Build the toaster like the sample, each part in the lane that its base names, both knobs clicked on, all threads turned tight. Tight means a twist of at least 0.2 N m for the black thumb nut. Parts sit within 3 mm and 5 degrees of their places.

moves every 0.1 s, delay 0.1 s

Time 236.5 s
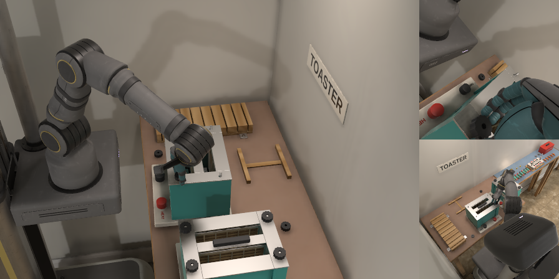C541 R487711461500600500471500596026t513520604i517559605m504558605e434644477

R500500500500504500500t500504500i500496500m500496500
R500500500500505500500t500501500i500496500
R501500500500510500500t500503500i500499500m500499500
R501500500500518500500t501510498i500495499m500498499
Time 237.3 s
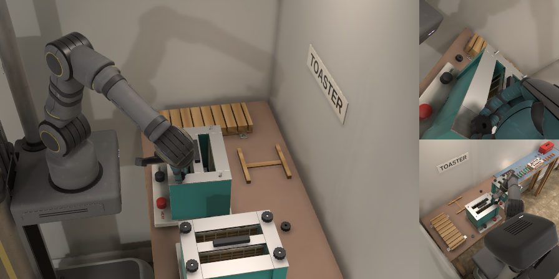C541 R487711460499600499530501595018t512524604i518556605m504554605e425640482

R500499501500575499500t503518494m500493498
R500499501500575499500
R500499501500574500500
R500500500500574500500
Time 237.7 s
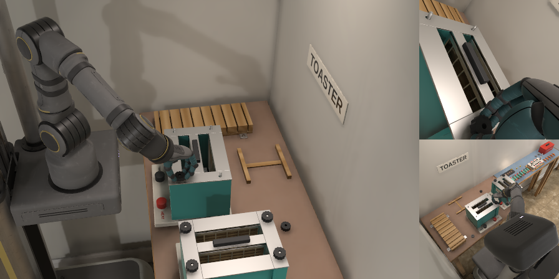C541 R487711461499600500592501538018t511524604i517556605m503554605e406638493

R501499500500573499500e472510549
R501499500499572499500
R501499501499572499500t504517495i500489497m501494498
R501499501499573500500e532525575
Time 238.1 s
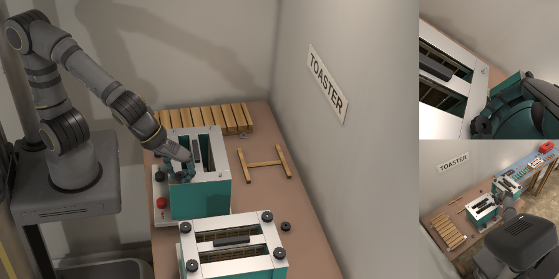C541 R487711461500600501590501456018t511524604i517556605m503554605e399642510

R501499500499574500500t504516495
R502500500499575501500t504515495i499490497e562540565
R502500500499575501500t504513496m500494497
R502500500499575501500i499491498m500495498
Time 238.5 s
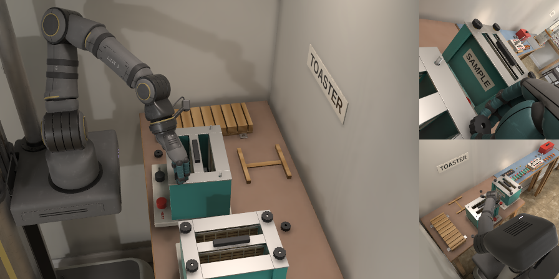C541 R486711461500600500525500403018t512524604i517556605m504554605e416654533

R501500500500575500500t503513497e576539513
R501500500500575500500t502513496
R501500500500575500500
R501500500501572501500t502512497i500493498m500497499
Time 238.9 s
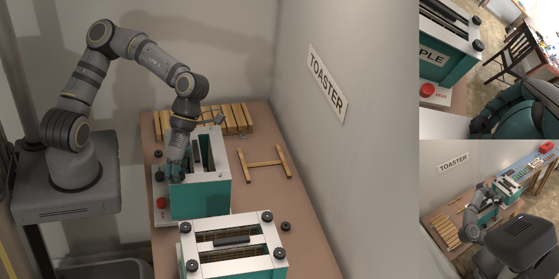C541 R487711461501600499442500418019t513524604i517556605m503553605e440666536

R501500499501553501500t502511497
R501500499501529501500
hold
Rt504513496
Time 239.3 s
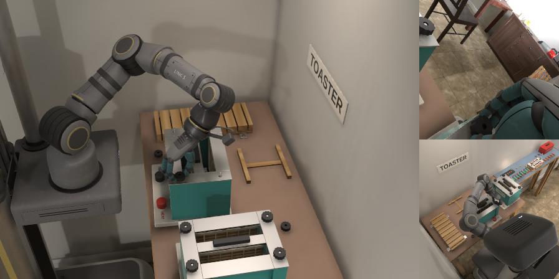C541 R487711461500600499412499453019t512523604i517555605m503554605e452671530

R501499500
R501499500501500500500t504515496i500493498m501496498
Rt504516495i500491497m501495498
R501499500501499500500t502509498i500495499m500497499
R501499500501498500500t500501500i499500500m499500500
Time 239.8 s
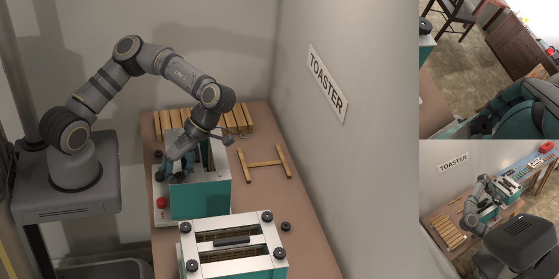C541 R487712461500600499411499454018t512523604i518555605m504553605e452671530

R501499500501495500500t500499500i499501500m500501500
R501499500501491500500t500498500i500502500m500502500
R500498500501479500500t500498500i500502500m500502500
R500498500500459500500t500497500i500502500m500503500
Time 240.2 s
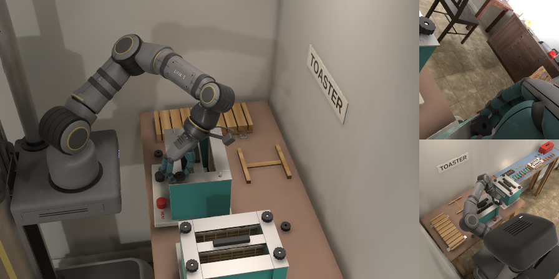C541 R487711461500600500415500448023t512521604i517557605m503555605e450670531

R500498500500440500500t500495500i500505500m500507500
R500498500500428500500t501496500i500504500e433473521
R500499500500425501500
R500499499500424501500
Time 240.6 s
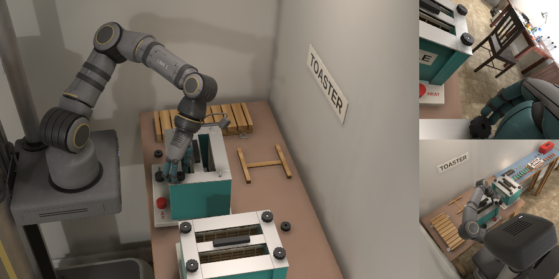C541 R487711461500600500466500406032t512517604i517562605m503562605e430661537

R501500499499424500500
R501500499499424500500
R501501500499425500500e437462441
R501501500500426500500
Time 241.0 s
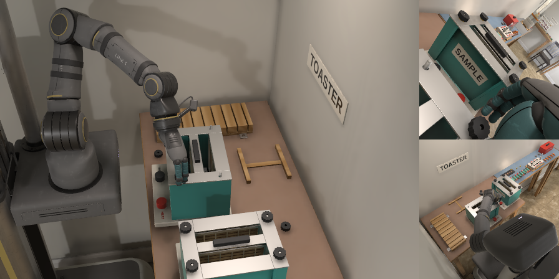C541 R487710461500600500551500414033t512517604i517562605m503563605e406647524

R501502499500427500500
R501502498500428500500
R501502498499427500500e504488442
R501501498499426500500
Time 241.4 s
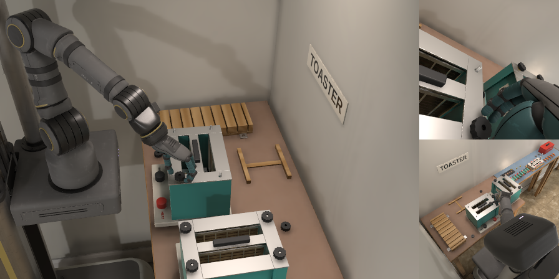C541 R486711461499600501598501482033t512517604i517562605m503563605e398640500

R501499498499424499500
R501499498500424499500
R501499499500424499500
R501500499500424499500
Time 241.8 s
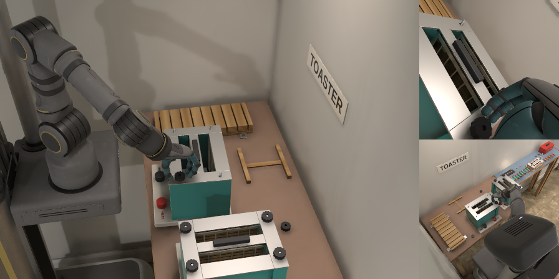C541 R487711461499600500577501564033t512517604i517562605m503563605e414638487

R501500500501424500500
R500501500501424500500
R500502500501431501500
R500502500501454501500
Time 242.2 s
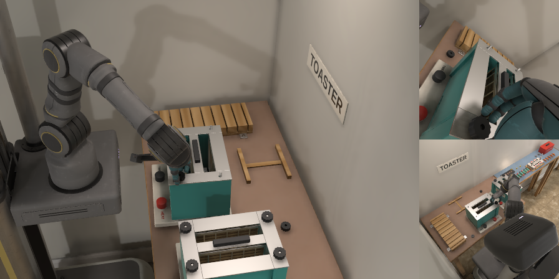C541 R487711461500600499499501600033t512517604i517562605m503563605e432643480

R500501500500477500500
R500500500500493500500
hold
hold
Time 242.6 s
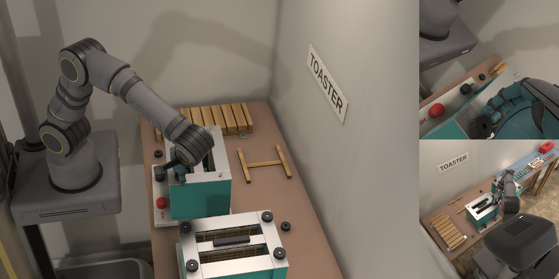C541 R487711461500600500469500595033t512517604i517562605m503563605e436644479

R501500500500502500500t500502500i500499500m500499500
R501500500500503500500t500506500i500495500m500495500
R501500500500504500500
R501500500500504500500i500495500m500495500
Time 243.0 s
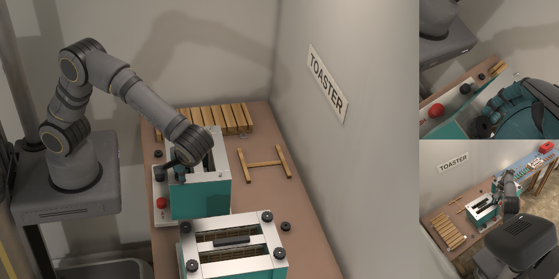C541 R487711461500600500472500596026t512521604i517559605m503559605e435644479

R501499500500504500500t500504500i500495500m500495500
R500499500500505500500t500504499i500497499m500499499
R500500500500510500500t501509498i500494498m501498499
R501500500500518500500t501509497i500494498
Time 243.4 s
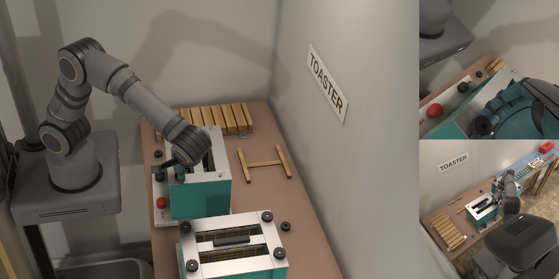C541 R487711461500600500478500598021t512523604i518556605m503556605e434644479

R501500500500536500500t501511497i500492498m500497499
R501499500500554500500t502511497
R500499500500568499500t502512497i499491498m500497499
R500499500500573499500
